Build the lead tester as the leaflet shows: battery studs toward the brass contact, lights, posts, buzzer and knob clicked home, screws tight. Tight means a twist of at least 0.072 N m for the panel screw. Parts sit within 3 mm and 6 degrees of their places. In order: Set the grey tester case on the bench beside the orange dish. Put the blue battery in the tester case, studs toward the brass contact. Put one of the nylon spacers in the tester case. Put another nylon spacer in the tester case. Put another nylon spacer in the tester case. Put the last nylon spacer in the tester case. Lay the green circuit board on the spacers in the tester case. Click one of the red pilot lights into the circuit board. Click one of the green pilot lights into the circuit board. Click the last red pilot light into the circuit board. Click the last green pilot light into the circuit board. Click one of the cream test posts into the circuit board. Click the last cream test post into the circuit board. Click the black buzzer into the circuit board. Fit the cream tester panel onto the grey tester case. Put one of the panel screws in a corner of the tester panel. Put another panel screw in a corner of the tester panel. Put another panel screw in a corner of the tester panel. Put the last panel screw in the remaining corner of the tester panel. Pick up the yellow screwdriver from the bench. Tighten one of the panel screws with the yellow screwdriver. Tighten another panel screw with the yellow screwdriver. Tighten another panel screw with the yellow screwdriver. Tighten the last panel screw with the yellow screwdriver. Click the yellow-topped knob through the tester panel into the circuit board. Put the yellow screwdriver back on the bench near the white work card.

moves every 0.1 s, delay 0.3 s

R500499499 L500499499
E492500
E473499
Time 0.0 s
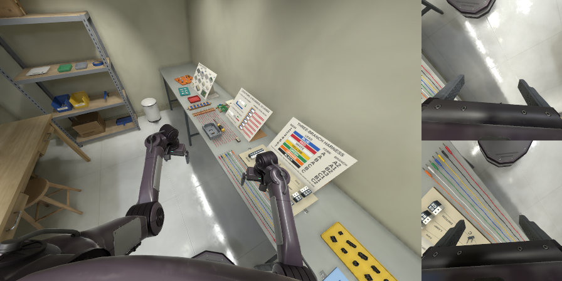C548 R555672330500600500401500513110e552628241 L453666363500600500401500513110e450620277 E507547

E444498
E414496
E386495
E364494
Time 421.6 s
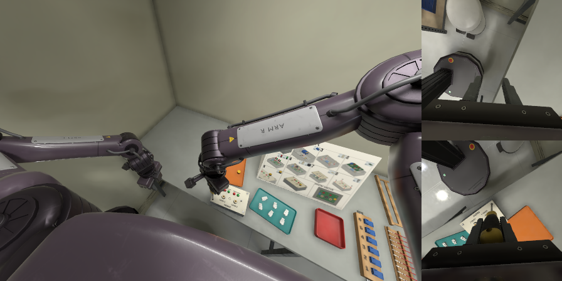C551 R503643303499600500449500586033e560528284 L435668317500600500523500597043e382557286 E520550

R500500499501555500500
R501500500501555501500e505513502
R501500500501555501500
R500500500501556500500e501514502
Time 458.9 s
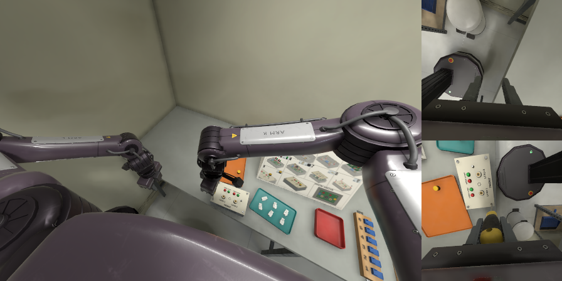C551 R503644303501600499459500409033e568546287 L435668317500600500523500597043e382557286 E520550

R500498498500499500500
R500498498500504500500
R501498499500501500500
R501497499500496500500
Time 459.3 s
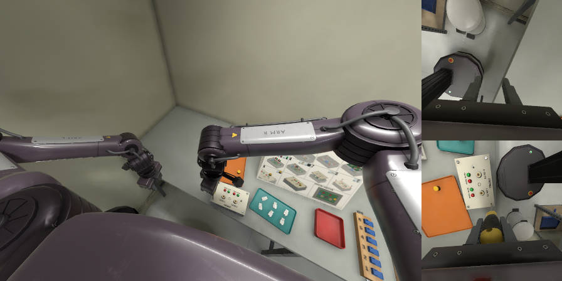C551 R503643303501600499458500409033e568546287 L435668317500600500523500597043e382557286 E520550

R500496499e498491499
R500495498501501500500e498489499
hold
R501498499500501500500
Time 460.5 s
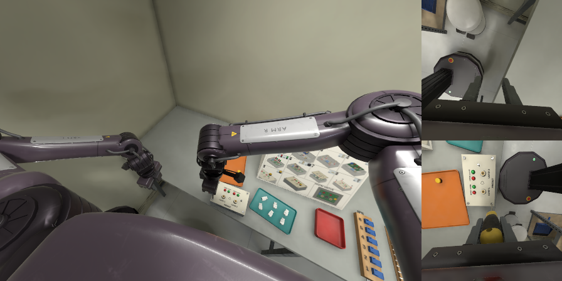C551 R503641303502600499481500402033e567541287 L435668317500600500523500597043e382557286 E520550

R501499498500447500500e491481496
R501499498500447500500
R500499499500450500500
R501501499500470500500
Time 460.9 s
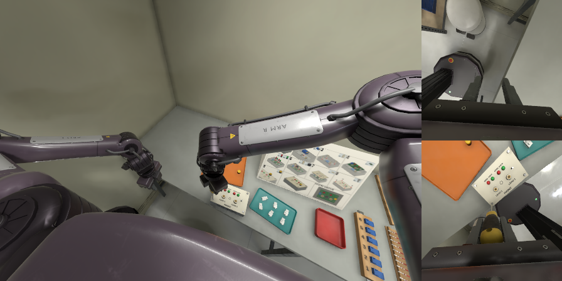C551 R503641303501600501559500419033e564534286 L435668317500600500523500597043e382557286 E520550

R501504499500490500500
R500504498
R501504499
R501502499
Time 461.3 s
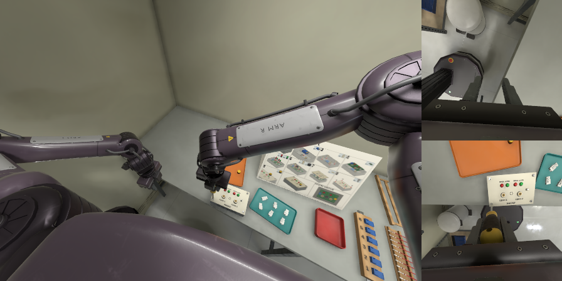C551 R503642303501600501594499465033e560528284 L435668317500600500523500597043e382557286 E520550

hold
hold
R501500499501512500500
R501500499501524500500
R501500499500528500500e503509503
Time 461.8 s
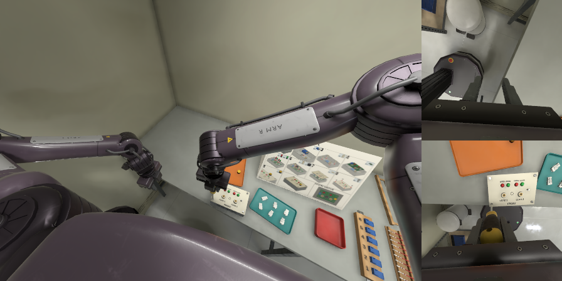C551 R503643303501600501594499465033e560529285 L435668317500600500523500597043e382557286 E520550

R501500499500528500500
R501500499500529500500
R500499498500497500500
hold
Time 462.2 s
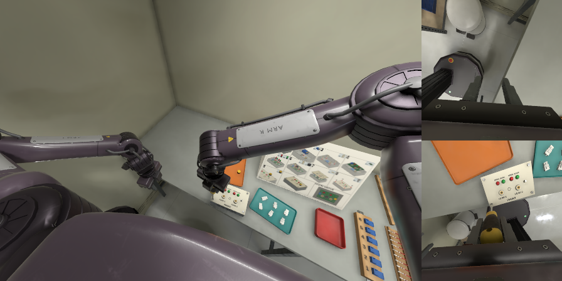C551 R503643303501600501580499440033e562532286 L435668317500600500523500597043e382557286 E520550

hold
hold
R501499499
hold
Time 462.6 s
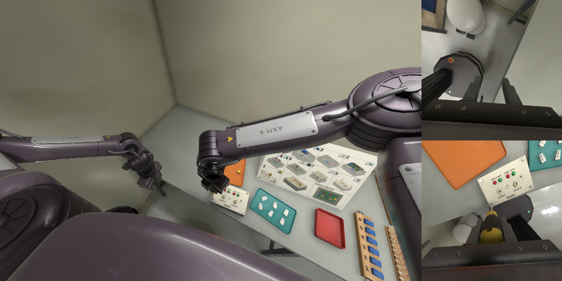C551 R502643303501600501575499434033e562533286 L435668317500600500523500597043e382557286 E520550

R501499499500497501500
R501499498500496501500
R501498498500500500500
R501498498500504500500
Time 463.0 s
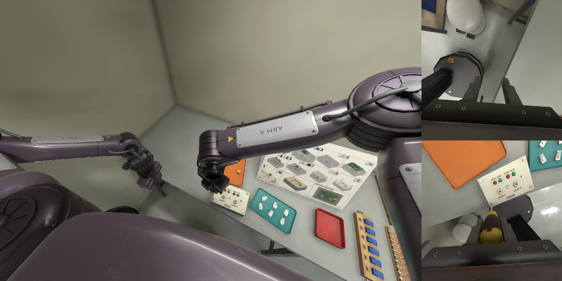C551 R503643303501600501575499434033e562533286 L435668317500600500523500597043e382557286 E520550

R501498498500501500500
R501498499500496500500
R500498499500499500500
R500498499500504500500
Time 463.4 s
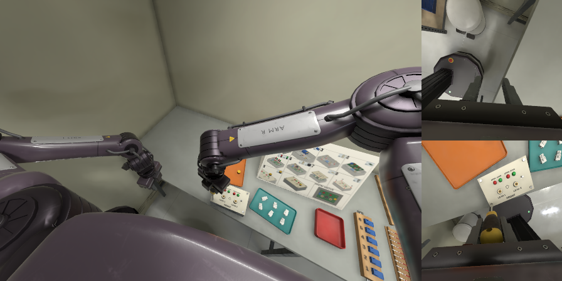C551 R503643303501600501575500434033e563533286 L435668317500600500523500597043e382557286 E520550

R501498499500501500500
R501498499500496500500
R501496498
R500495498501501500500e498495499
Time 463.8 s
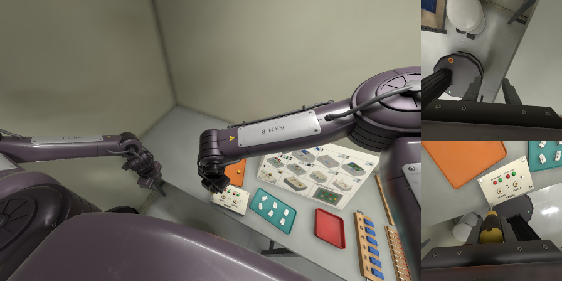C551 R503643303501600501575500434033e563533286 L435668317500600500523500597043e382557286 E520550

R501496499501503500500
hold
hold
R501494498 L505499500500500500493
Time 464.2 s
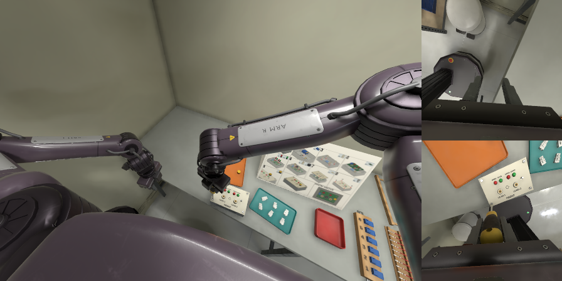C551 R503641303501600501576500435033e563532285 L435668317500600500523500597043e382557286 E520550

R502490497499500501500 L512499502
R509488494499503501500 L522500504500501500500
R518488491499507501500 L531500506500502500500
R530491486500512501500 L541500509
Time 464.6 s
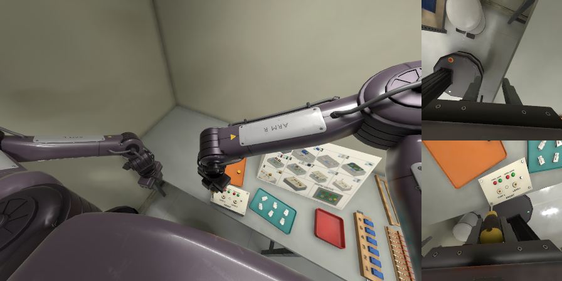C551 R503640303501600501576500435033e563531285 L437668317500600500523500597043e382557287 E520550

R540496482500516500500 L548500511500502500500
R544499480500517500500e538497485 L552501511
R544499479499518500500e538497482 L552501511501502500500e545505539
R544498478499518500500e540498478 L551500511501503500500
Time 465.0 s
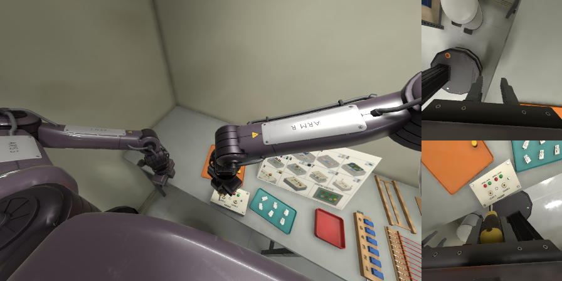C551 R515636297499600500563501423033e578528281 L455669322500600500526500597036e395559304 E520550

R544499478500518499500 L551500512
R544499478500518499500 L551501511500502500500
R544499479500518500500 L552501511500503500500
R545499479500518500500e538500461 L552501512
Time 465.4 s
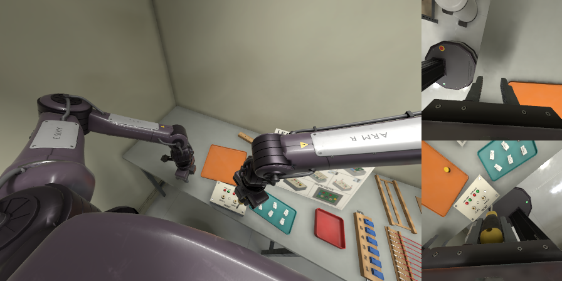C551 R532635289499600500543500410033e591527273 L474669327500600500529500596036e409560316 E520550

R545499479499517500500 L552500512500502500500
R544499480499517500500e535511453 L551500511500503500500
R544499479500518499500e535521447 L551501511
R544499479500518499500e532529441 L551501512501502500500
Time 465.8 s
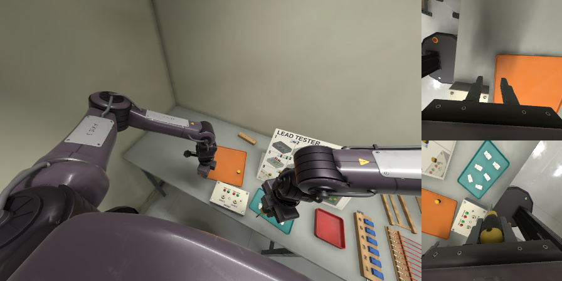C551 R554635279499600500513500401033e612528253 L500670333500600500532500595036e436565326 E520550

R543499480500518500500 L551501512501502499500
R543499480500518499500 L549501511500502499500
R541499480500517499500 L544502510500502500500
R534499483499514499500 L533508508501502500500
